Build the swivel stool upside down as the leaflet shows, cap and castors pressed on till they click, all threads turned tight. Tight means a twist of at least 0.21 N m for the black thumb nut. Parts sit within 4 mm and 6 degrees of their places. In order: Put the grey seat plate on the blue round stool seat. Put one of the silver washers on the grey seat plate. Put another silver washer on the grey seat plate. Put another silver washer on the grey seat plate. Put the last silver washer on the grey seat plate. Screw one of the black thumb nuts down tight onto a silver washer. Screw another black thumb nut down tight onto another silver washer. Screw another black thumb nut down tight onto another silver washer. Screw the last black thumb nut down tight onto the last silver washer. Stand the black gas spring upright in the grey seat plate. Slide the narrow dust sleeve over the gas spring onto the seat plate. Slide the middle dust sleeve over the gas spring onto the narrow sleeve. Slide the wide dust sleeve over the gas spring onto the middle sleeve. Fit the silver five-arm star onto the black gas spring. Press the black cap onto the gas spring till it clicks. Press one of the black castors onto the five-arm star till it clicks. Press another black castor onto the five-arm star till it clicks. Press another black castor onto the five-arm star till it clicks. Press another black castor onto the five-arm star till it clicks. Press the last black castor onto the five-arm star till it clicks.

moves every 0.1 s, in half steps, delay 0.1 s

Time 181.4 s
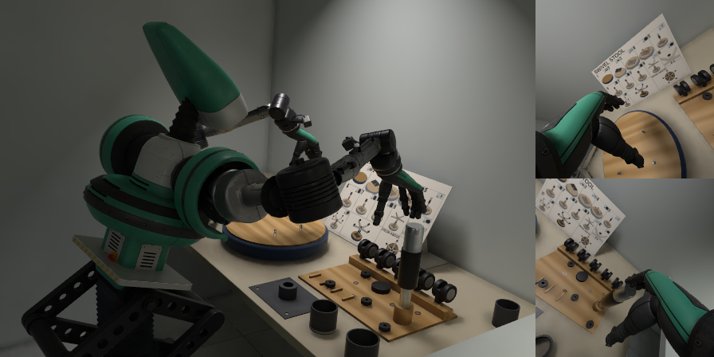C517 R581619567500600499579501562096t515488623i521606624m504606625r487607622l472604602e520575477 L535618670501600500421501438096t515512623i521394624m504394625r488393622l472396602e444604689

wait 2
Ri501500500r500489501l500498501
Ri502500500m501500500r500458494l502476507
Rm502500500r502437467l506446496
Rm502500500r503452448l507440467
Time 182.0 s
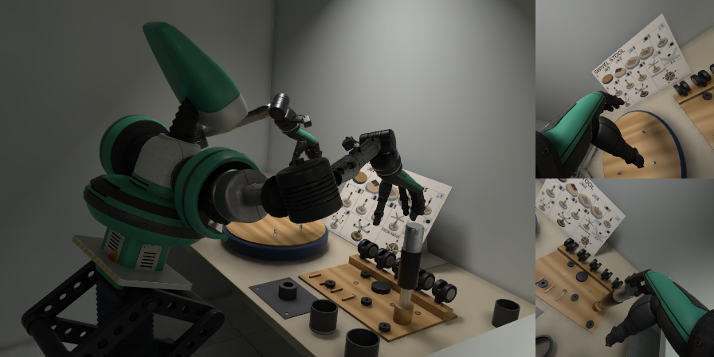C517 R581619567500600499579501562096t515488623i523605624m505606625r487574619l473587608e520575477 L535618670501600500421501438096t515512623i521394624m504394625r488393622l472396602e444604689

Ri501500500l505464455
Rr501497481l501491466
Rr500500496l500501485
Ri500498501r500500495
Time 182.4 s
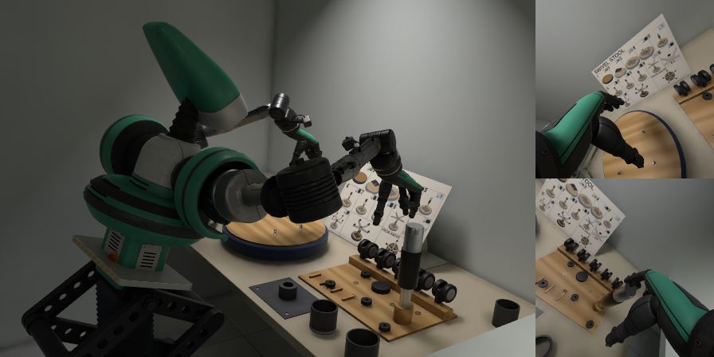C517 R581619567500600499579501562096t515488623i524605624m506606625r490540571l479538565e520575477 L535618670501600500421501438096t515512623i521394624m504394625r488393622l472396602e444604689

R500498500500496500500t500506501i500491501m500494500r500501496 L490500503
R498494502500488500500t500511501i500486501m500488500 L476504507
R498490504500478500500t500512501i500488500m500488500 L451508519496502498500
R496488506500466500500t500512500i500497500m500488500 L427512528494504496500
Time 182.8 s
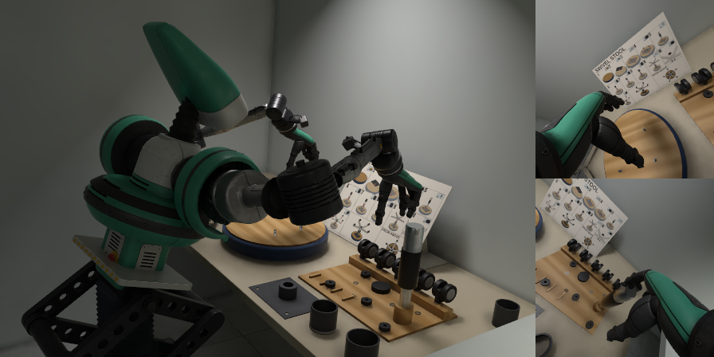C517 R581618567500600499575501566084t515496624i524593626m506597625r490540566l479538560e521576477 L532619671501600500421501439096t515512623i521394624m504394625r488393622l472396602e442605690

R494486508500456500500t500505500i500496500m500495500 L406512543494504496500
R492484508500450500500t500505500m500495500 L395510553494504498500
R469482520500452500500t500514500i500493500m500494499r500500499l500501498 L391504564492506496500e356496509
R436480535500460500500t500502500i500499500m500498500r499500500l500501500 L394500572490506497500e352482496
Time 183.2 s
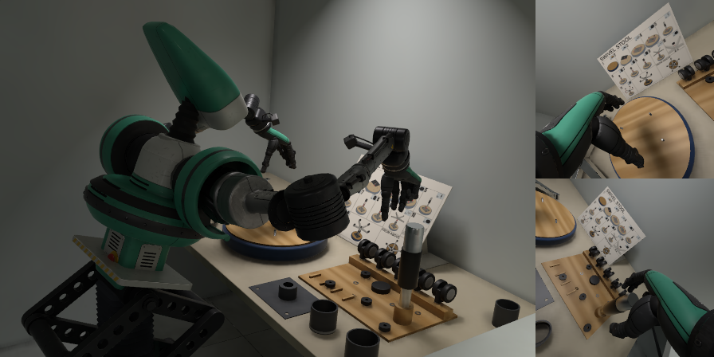C517 R579615569500600499550501586068t515506624i524588626m506588625r490540566l479539560e524582477 L512621680504600496419500441096t515512623i521394624m504394625r488393622l472396602e421609695

R422494540500460500500r500499500 L396496577490506497500
R430516536500454500500r500500501 L398492581492506496500
R444538531500448502500 L402492581492506496500
R449550529500446502500 L404492581492504496500
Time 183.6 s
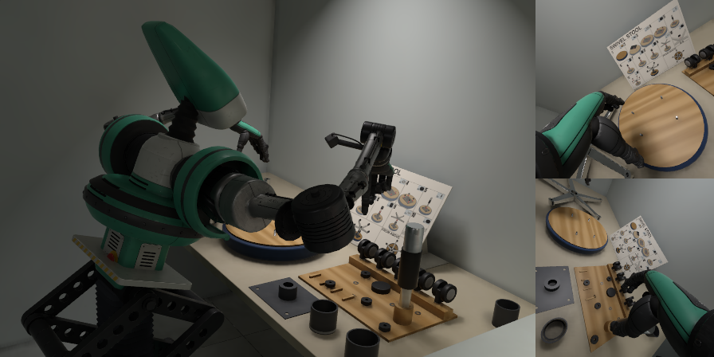C517 R566615576501600499525500597065t515507624i524587626m506587625r490540566l478539560e528588479 L493621694506599490417499444096t515512623i521394624m504394625r488393622l472396602e390604691

R449562531500446502500 L400500579490504497500
R446574533500448500500 L394508572490506495500e413448436
R444586535500448500500 L391520564488508493500
R442598537500448500500r500500499 L389530556486510491500
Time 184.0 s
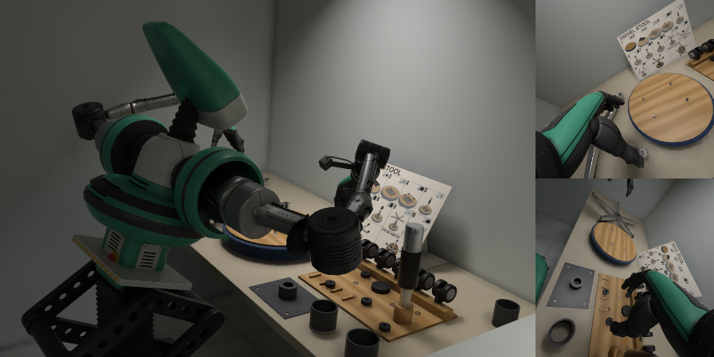C517 R553630583501600499481501598066t515506624i524587626m506587625r490540567l478539560e534600483 L469621712510598482414499449096t515512623i521394624m504394625r488393622l472396602e368592679

R446596537500448502500 L388540546484510491500
R452588533500448502500 L388546538482512491500
R455580528502448500500 L387554528482512491500
R457578528502448500500 L389560520482512493500
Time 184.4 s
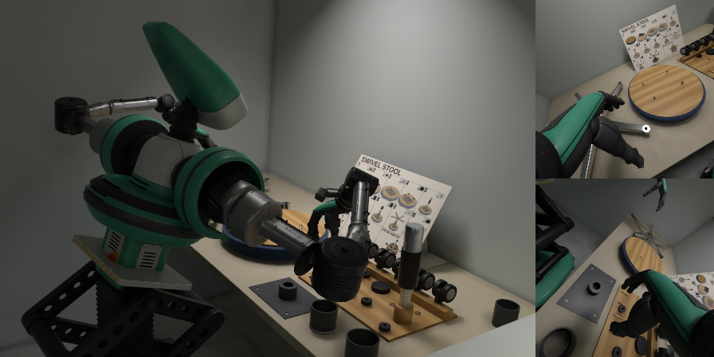C517 R542649591500600500445500584066t515506624i524587626m506587625r490540566l478539560e539618492 L446630720514594469410499456096t515512623i521394624m504394625r488393622l472396602e358587668

R457576528500446500500 L399560513484512493500
R459576528500446500500 L410556511486510493500
R461570526500450500500 L430544508490508495500
R465564524500456500500 L452528504494506498500
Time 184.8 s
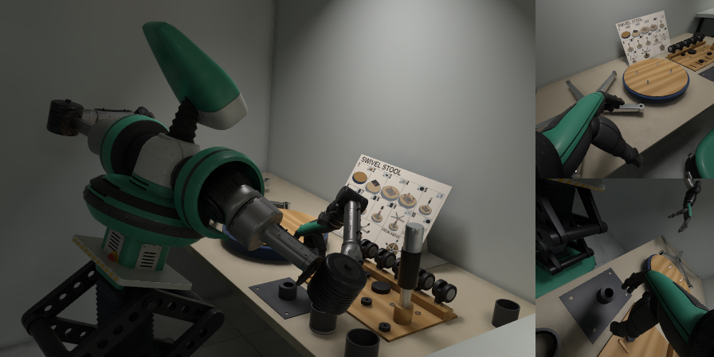C517 R533666597500600500417500556066t515506624i524587626m506587625r490540566l478539560e540632504 L425642723517589458407500462096t515512623i521394624m504394625r488393622l472396602e355588664

R473550517500466500500 L476514501496504500500
R483532511500476500500 L492506500
R490516507502486500500
L500500500500500500500
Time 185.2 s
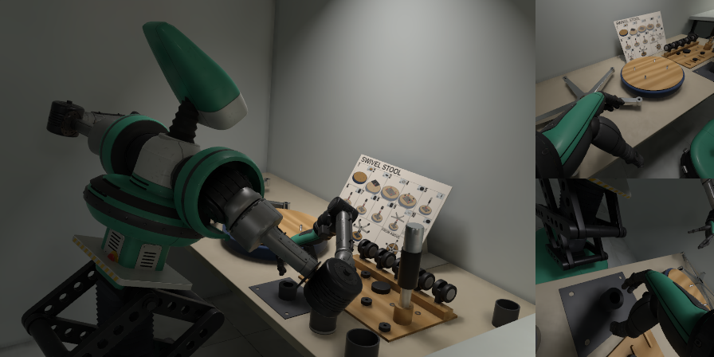C517 R528675600500600500407500536066t515506624i524587626m506587625r490540566l478539560e540639513 L421645723517588455406500465096t515512623i521394624m504394625r488393622l472396602e355589664

hold
hold
hold
R488512499
R478526497498502498500
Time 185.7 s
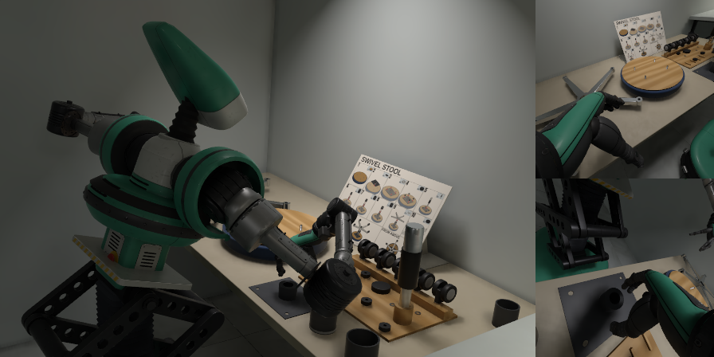C517 R528675600500600500406499535066t515506624i524587626m506587625r490540566l478539560e540639514 L421645723517588455406500465096t515512623i521394624m504394625r488393622l472396602e355589664

R476538495
R482540497
R490540499e496506494
R498534500
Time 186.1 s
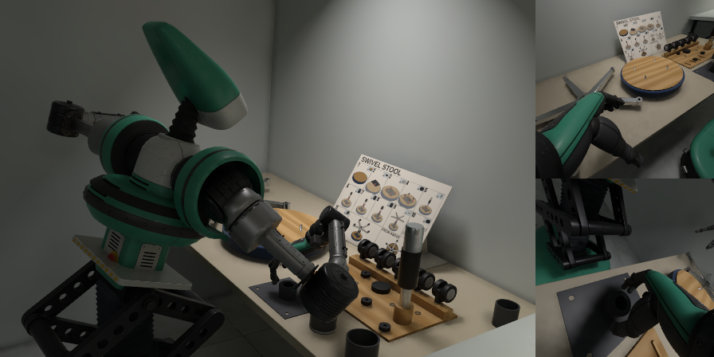C517 R523682600500600499406501535066t515506624i524587626m506587625r490540566l478539560e538641512 L421645723517588455406500465096t515512623i521394624m504394625r488393622l472396602e355589664

R500520500
hold
hold
hold
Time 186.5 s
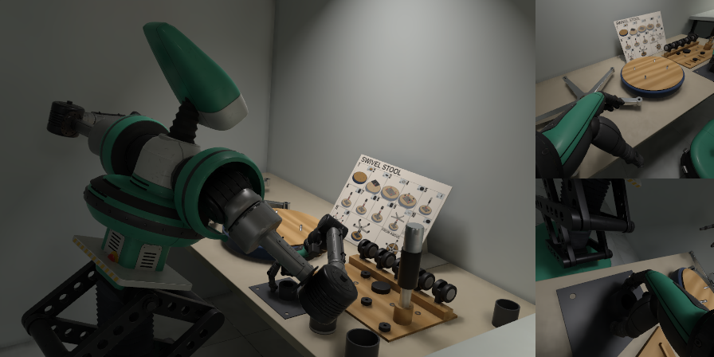C517 R523687600500600500406501535066t515506624i524587626m506587625r490540566l478539560e538642512 L421645723517588455406500465096t515512623i521394624m504394625r488393622l472396602e355589664

Rt500506500i500495500m500494500
Rt500512500i500490500m500489500
Rt500512500i500489500m500488500
Rt500511500i500489500m500488500
Rt500498500i500487500m500488500
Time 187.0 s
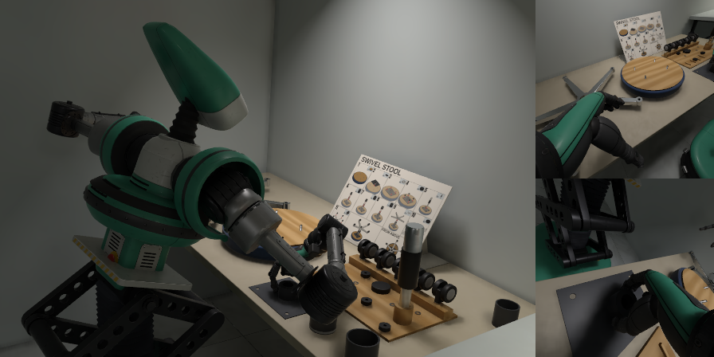C517 R523687600500600500406500535047t515516624i524578626m506577625r490540566l478539560e538642512 L421645723517588455406500465096t515512623i521394624m504394625r488393622l472396602e355589664

Rt500508499i499496499m500496499l501500499
Rt502530493i498489497m500489495r500500498l501500498
Rt505549482i498482494m499483492r500500497l501500497
Rt505551478i498477493m499479490r500500497
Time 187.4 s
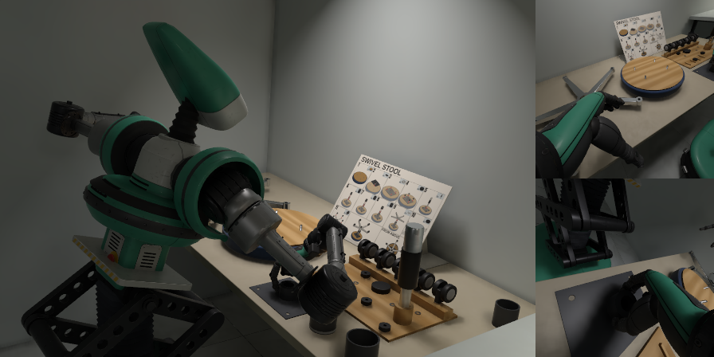C517 R523687600500600499406501535042t515516625i524574626m506573625r490540565l479540559e538642512 L421645723517588455406500465096t515512623i521394624m504394625r488393622l472396602e355589664

Rt506551477i497473492m500474490r500500497l500500497
Rm500474489r500500497
Rt505550477r500500497l500500498
Rr500500497l501501498
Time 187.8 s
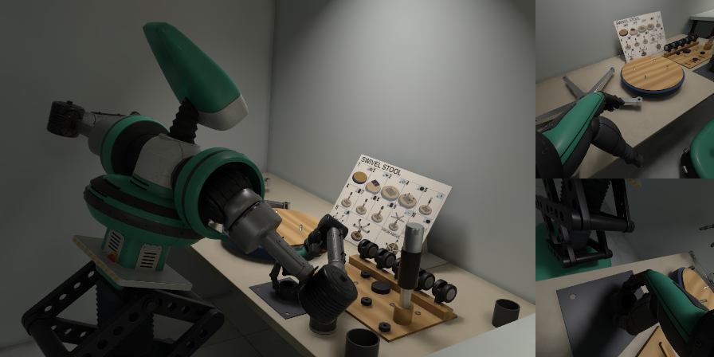C517 R523687600500600500406501535040t516519624i525573625m506574625r490540561l479540556e538642512 L421645723517588455406500465096t515512623i521394624m504394625r488393622l472396602e355589664

R500492500
R500480500r500501498l500501498
R500464500
R498452500
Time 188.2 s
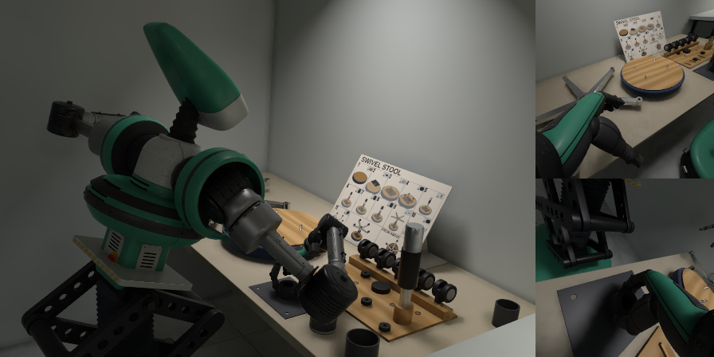C517 R523686600500600499406500535040t515519624i525574626m505574625r490540558l479541553e538642512 L421645723517588455406500465096t515512623i521394624m504394625r488393622l472396602e355589664

R498448500i496473491m500473489r500501499l500501498
R498454500
R500468500
Rr499501499
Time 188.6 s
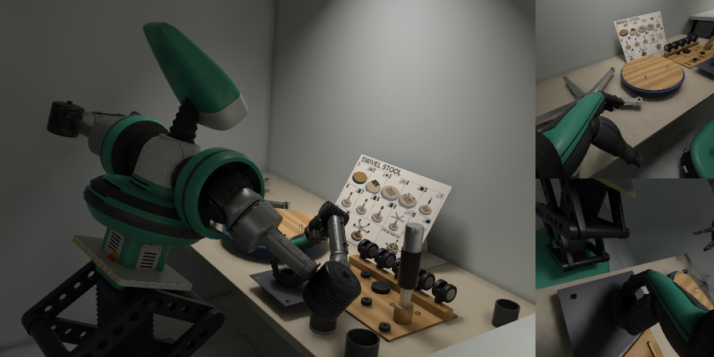C517 R523677600500600500407501536040t515519624i524574626m505574625r490541557l478542551e539639512 L421645723517588455406500465096t515512623i521394624m504394625r488393622l472396602e355589664

hold
hold
R498488500e496496502 L498492498e498496498
R500470500e490486503 L498476498e496478498
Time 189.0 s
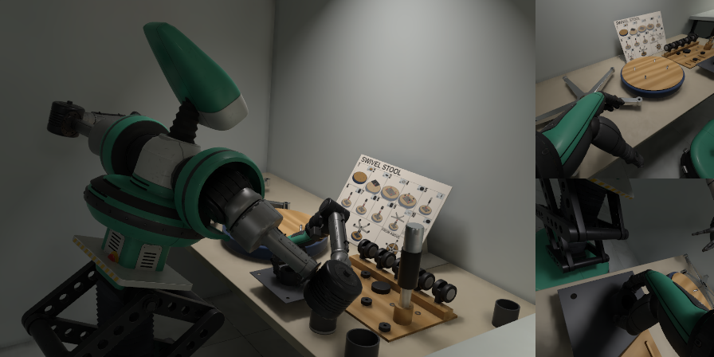C517 R523676600500600499406501535040t515519624i524574626m505574625r490542556l478542551e540639513 L421645723517588455406500465096t515512623i521394624m504394625r488393622l472396602e355589664

R500452500502500498500e482470505 L498458498502500498500e494456500
R500446498e478460503 L498452498e494446502
R498454498e478460505 L498456498e496446504
R498470498e480470505 L500472500e500456506
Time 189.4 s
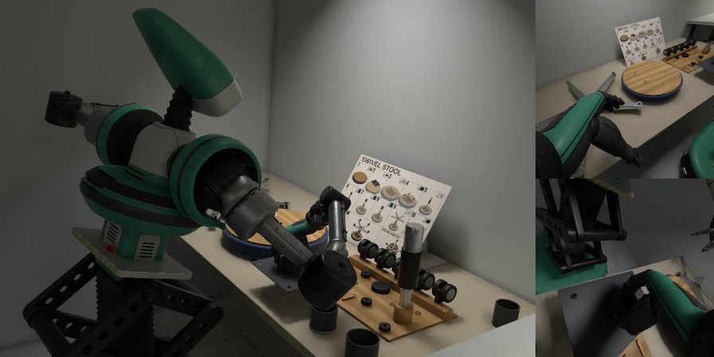C517 R523667600501600500407501535040t515519624i524574626m505574625r490542556l478542551e537634513 L421636723518588456406501465096t515512623i521394624m504394625r488393622l472396602e354582664

R498488500498500502500e484490505 L502492502498500502500e502474508
R500498500
hold
hold
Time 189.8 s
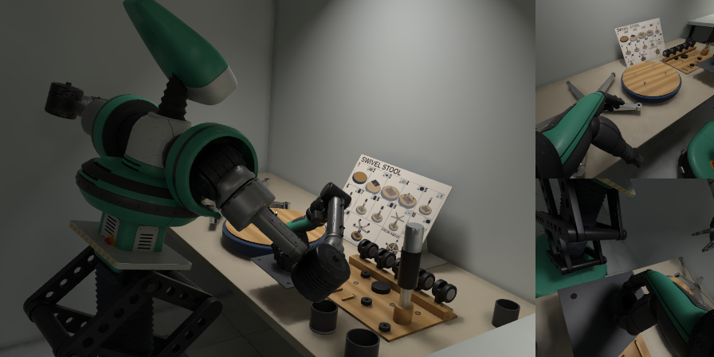C517 R523666600500600499406500535040t515519624i524574626m505574625r490542556l478542551e533631514 L421635723517588455406500465096t515512623i521394624m504394625r488393622l472396602e354576665

hold
hold
B501500508
B503500522
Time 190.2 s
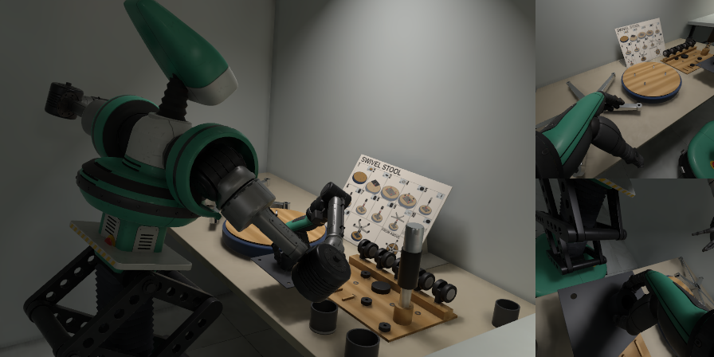C517 R523665600500600499406500535040t515519624i524574626m505574625r490542556l478542551e533631514 L421634723517588455406500465096t515512623i521394624m504394625r488393622l472396602e354576665

B506501538
B508501552
B509501563
L498500500 B510501569
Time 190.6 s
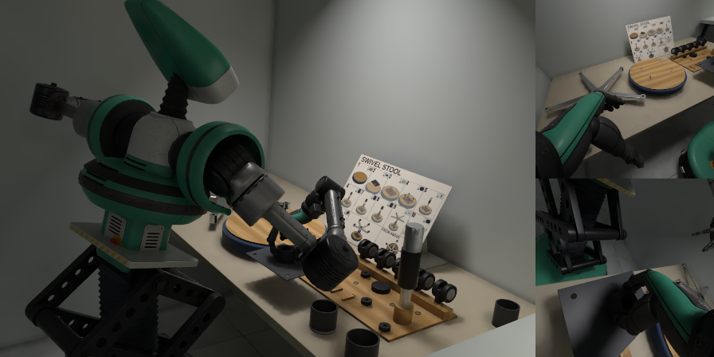C517 R520665613500600499403500524040t515519624i524574626m505574625r490542556l478542551e539631526 L403634723523588458412500453096t515512623i521394624m504394625r488393622l472396602e346576659

B510502571
B510502568
B508501560
B507500549
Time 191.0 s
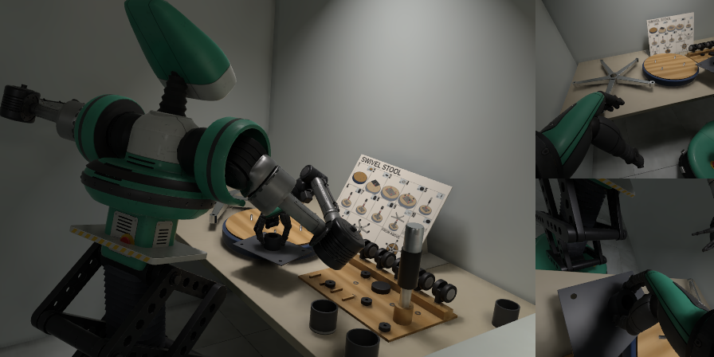C517 R510665634500600499400500504040t515519624i524574626m505574625r490542556l478542551e547631553 L374635718531588463423500437096t515512623i521394624m504394625r488393622l472396602e331576643

Rt504550477r500501499 B505500534
B503500517
hold
hold
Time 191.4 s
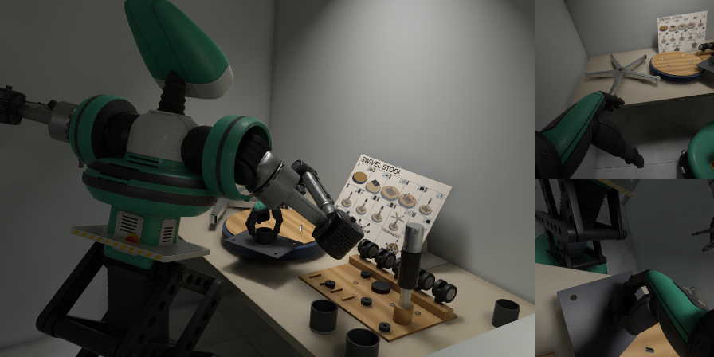C517 R505665641501600499400501495040t514519624i523574626m505574626r490543556l478542551e549631567 L363635714534588466428500430096t515512623i521394624m504394625r488393622l472396602e324576634

hold
R502482504500502500500
R507472514500504500500
R520468537500512500500
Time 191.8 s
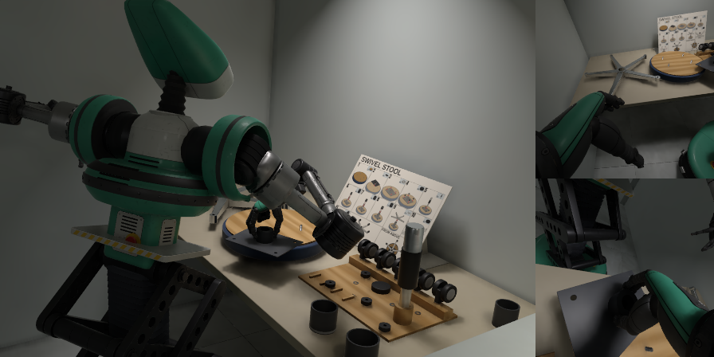C517 R506664642501600499400500496040t514519624i523574626m505574626r490543556l478542551e549631567 L363634714534588466428500430096t515512623i521394624m504394625r488393622l472396602e324576634

R533472564500520500500
R547478588502522500500
R553484599502520500500
R555488605502518500500
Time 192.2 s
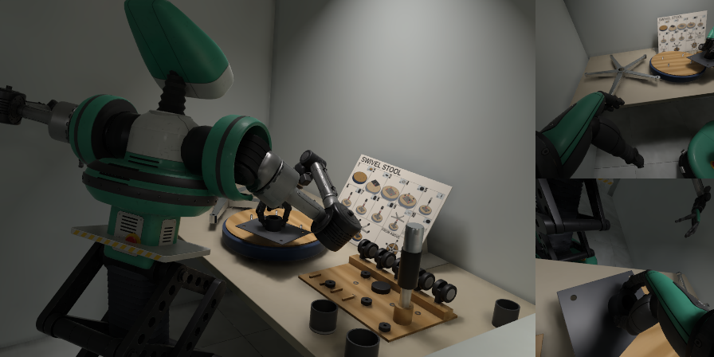C517 R514660656500600499400500509040t514519624i523574626m505574626r490543556l478542551e548629576 L363634714534588466428500430096t515512623i521394624m504394625r488393622l472396602e324576634

R556492607502516500500
R556494607502516498500
R555498603502518498500
R549502594502520498500
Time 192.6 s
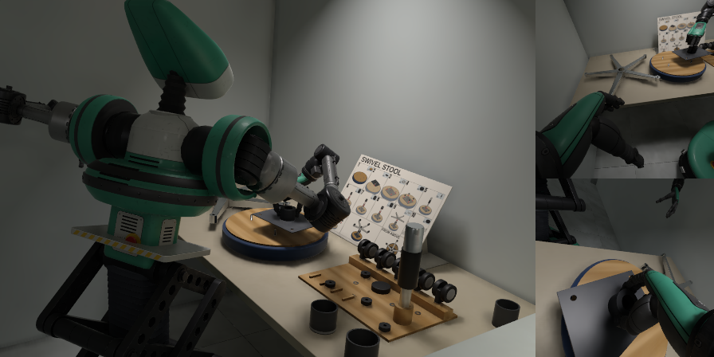C517 R525659679500600499402500521040t514519624i523574626m505574626r490543556l478542551e544625594 L363634714534588466428500430096t515512623i521394624m504394625r488393622l472396602e324576634

R542506578502522498500
R527510549504516498500
R513510523504510498500
R504506508
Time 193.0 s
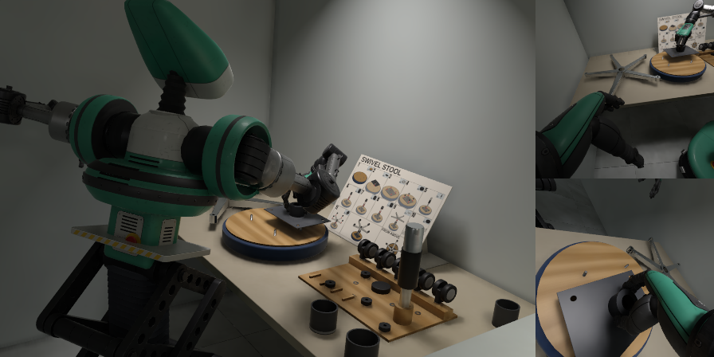C517 R532662693500600499406500533040t514519624i523574626m505574626r490543556l478542551e539618607 L363635714534588466428500430096t515512623i521394624m504394625r488393622l472396602e324576634

hold
hold
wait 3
R498492498
R498490498t507550477m501473488
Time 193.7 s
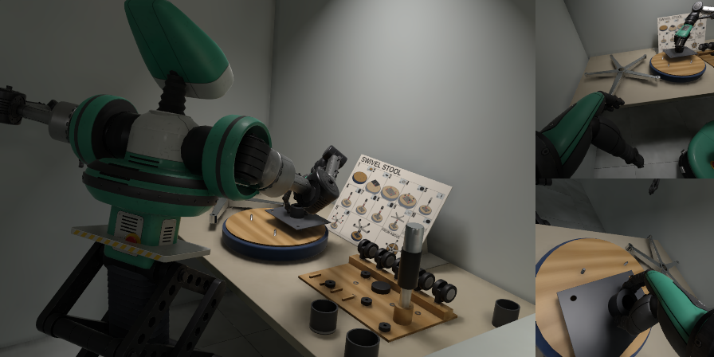C517 R533663694501600500406501535040t514519624i523574626m505574626r490543556l478542551e538618608 L363634714534588466428500430096t515512623i521394624m504394625r488393622l472396602e324576634

hold
hold
hold
hold
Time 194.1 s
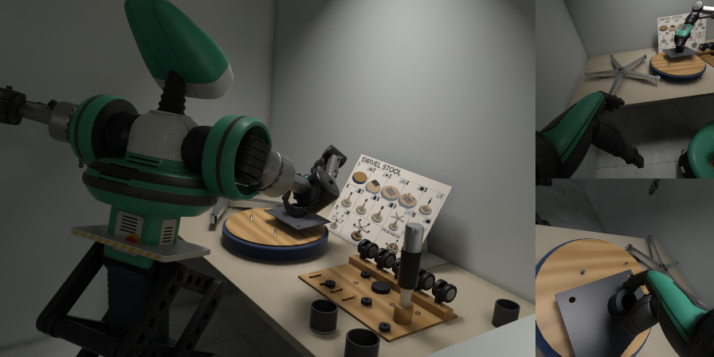C517 R532663693501600500406501535040t514519624i525573626m508574626r490543556l478542551e538618608 L363634714534588466428500430096t515512623i521394624m504394625r488393622l472396602e324576634

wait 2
R488494501500502500500
R474496501t508550477
R454498502498504500500
R442498505498506500500
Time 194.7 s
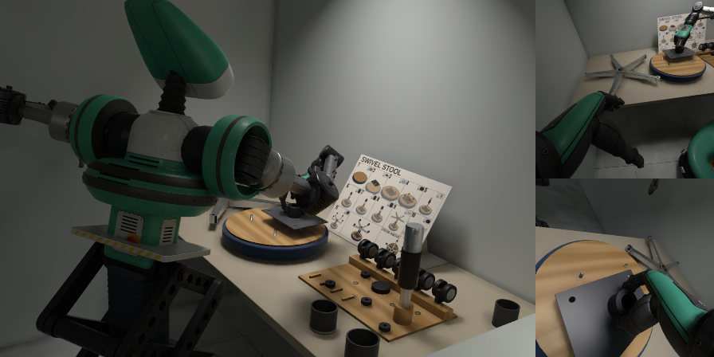C517 R529663694501600499407501536040t515519624i525573626m508574626r490543556l478542551e538619607 L363634714534588466428500430096t515512623i521394624m504394625r488393622l472396602e324576634

R436500505498506500500
R442500503500504502500
R460504502
R480504501500502500500
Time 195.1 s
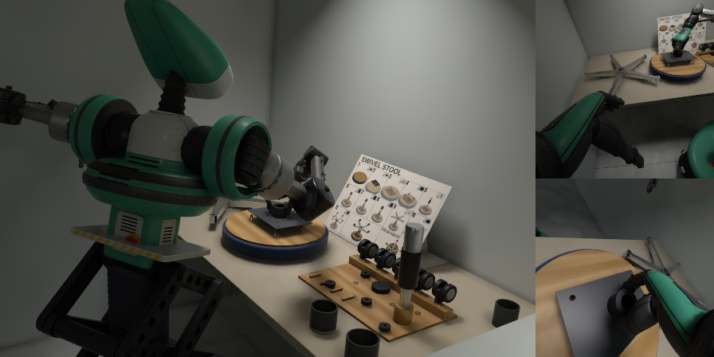C517 R517665695500600499408501539040t515519624i525574626m508574625r490543556l478542551e535623606 L363635714534588466428500430096t515512623i521394624m504394625r488393622l472396602e324576634

R492502498
hold
hold
hold
R500494500
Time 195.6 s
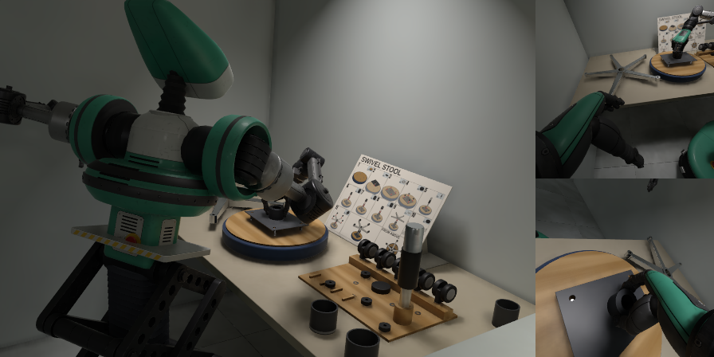C517 R515666695500600498408501540040t515519624i525574626m508574625r490543556l478542551e535624606 L363634714534588466428500430096t515512623i521394624m504394625r488393622l472396602e324576634

R500496500
R500498502t508550477
R500502500
R500504500
R500504498
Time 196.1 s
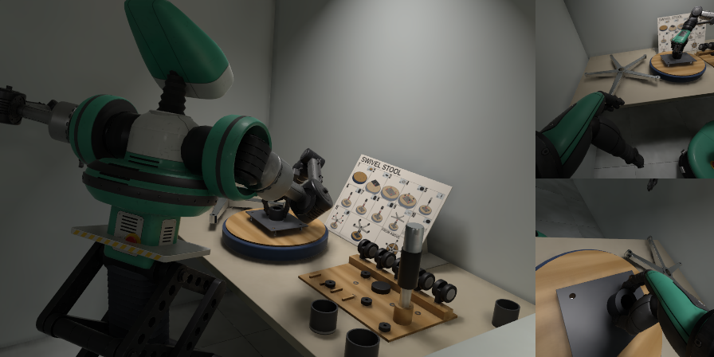C517 R515667695500600498408501540040t518519625i525574626m508573625r490543556l478542551e534624606 L363634714534588466428500430096t515512623i521394624m504394625r488393622l472396602e324576634

R500506498
R500510498
R500514498
R500496500
Rt503551476m497475489
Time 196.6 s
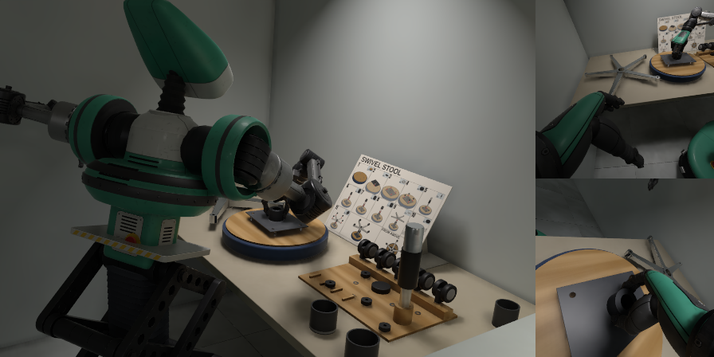C517 R515667695500600499408501540040t519519625i525573625m508573625r490543556l478542551e534624607 L363634714534588466428500430096t515512623i521394624m504394625r488393622l472396602e324576634

R500496500
hold
hold
hold
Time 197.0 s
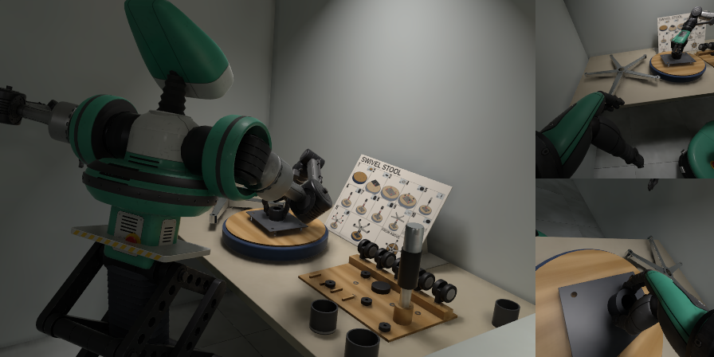C517 R515667695500600498408501540039t518519624i523574625m504573625r490543556l478542551e534624607 L363634714534588466428500430096t515512623i521394624m504394625r488393622l472396602e325576634

hold
R500498500t503550477m501474489
R498500500
R500502498
hold
hold
R500504500
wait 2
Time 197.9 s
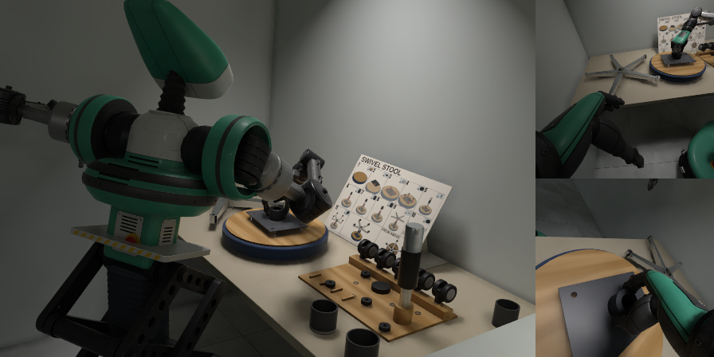C517 R515667695500600498408501540040t517519624i523574625m505573625r490543556l478542551e534624607 L363634714534588466428500430096t515512623i521394624m504394625r488393622l472396602e324576634

Rt502550477
hold
R500502498
R498500500
R498498500
R500496502
R502494502t501550477
hold
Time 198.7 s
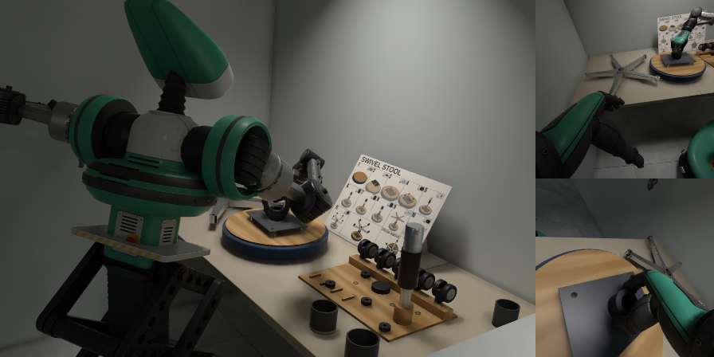C517 R515667695500600498408501540040t517519624i523574625m505573625r490543556l478542551e534624607 L363634714534588466428500430096t515512623i521394624m504394625r488393622l472396602e325576634

R500492498
hold
R500496498
R502498498
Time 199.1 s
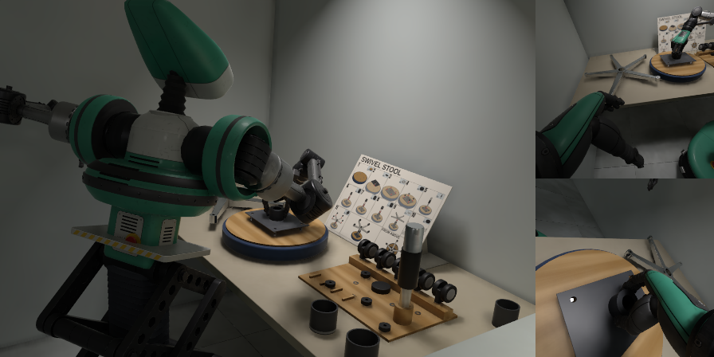C517 R515667695500600498408501540040t513519624i523573625m505574625r490543556l478542551e534625606 L363634714534588466428500430096t515512623i521394624m504394625r488393622l472396602e324576634

R500500498
hold
R500502498
hold
R500498498
R498498496
hold
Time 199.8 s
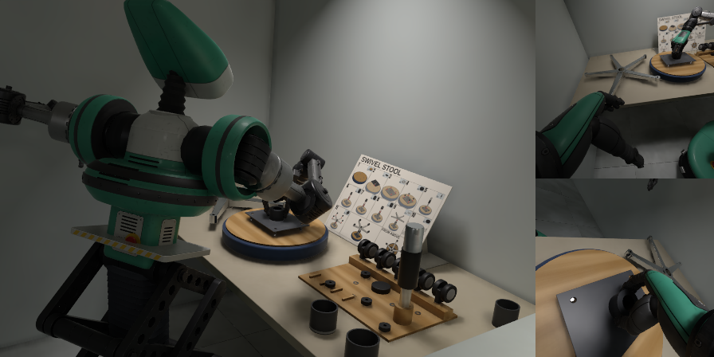C517 R515667695500600498408501540040t513519624i523573625m505574625r490543556l478542551e534625606 L363634714534588466428500430096t515512623i521394624m504394625r488393622l472396602e324576634

R496494498
R498492502
R500496502t507550477
R500498500
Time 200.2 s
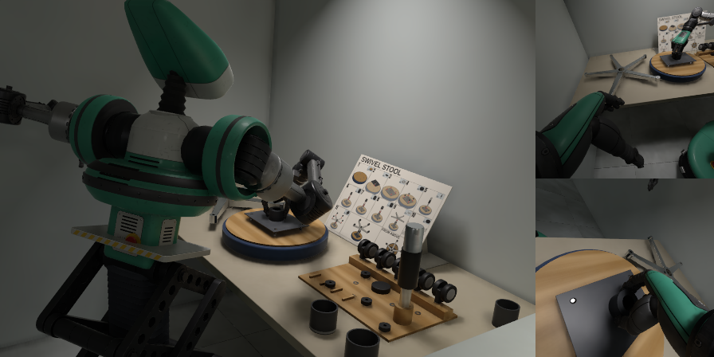C517 R515668695500600498408501540040t512519624i523573625m505574625r490543556l478542551e534625606 L363634714534588466428500430096t515512623i521394624m504394625r488393622l472396602e324576634

R500498500
R500500500
R500500500
R500502500500500502500
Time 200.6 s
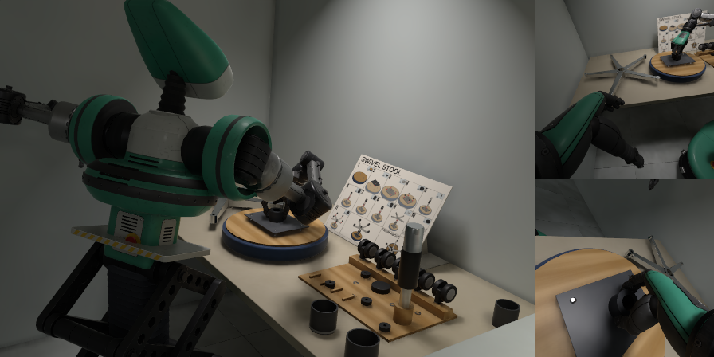C517 R515669695500600498408501540040t513519624i524573625m505574625r490543556l478542551e534625606 L363634714534588466428500430096t515512623i521394624m504394625r488393622l472396602e324576634

R500504498500498502500
R500504498502498502500
R500502498502498502500
R500502500
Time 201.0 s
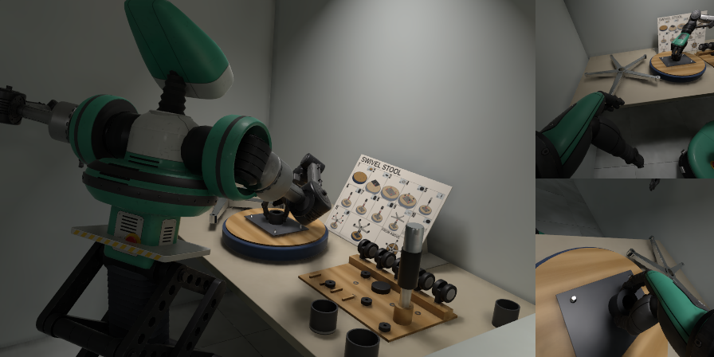C517 R515671695499600499408499539040t513519624i523573625m505574625r490543556l478542551e533626606 L363634714534588466428500430096t515512623i521394624m504394625r488393622l472396602e324576634

R500502500
R500504500500500502500t508550477
R500504498
R500504498
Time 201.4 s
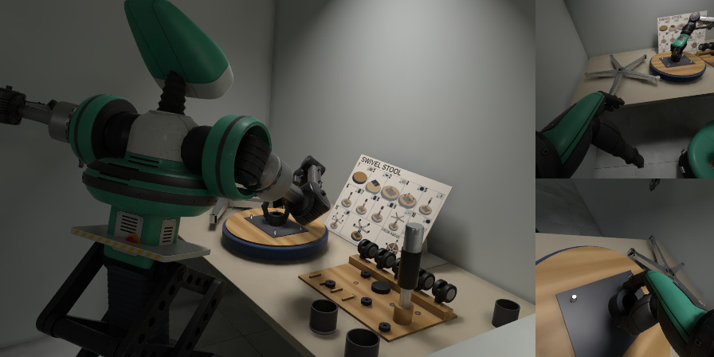C517 R515672695498600499408498538040t513519624i524573625m505574625r490543556l478542551e533626606 L363634714534588466428500430096t515512623i521394624m504394625r488393622l472396602e324576634

R500504498
R500506500500498498500
R498506500498498496500
R498504498498498494500
